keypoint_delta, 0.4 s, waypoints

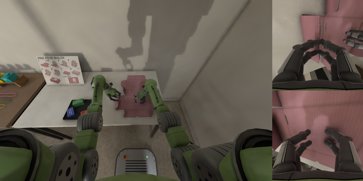R 22 748 463, -36 93 1, 93 36 2, 37, tips 18 -26 147, 18 27 147, -18 26 147, -18 -26 147. L -170 702 457, 38 93 1, 93 -38 0, 0, tips 18 12 147, 18 2 141, -18 -7 144, -18 8 146. Base. Head 0 52. Camera 774, 0 79 62, 100 0 0

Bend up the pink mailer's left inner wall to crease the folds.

R500521495486493498508504498t500500500i500512502m500517503r500500500 L500502501499500496499500496t500493498i500496503m500503500r500493498 B500500501
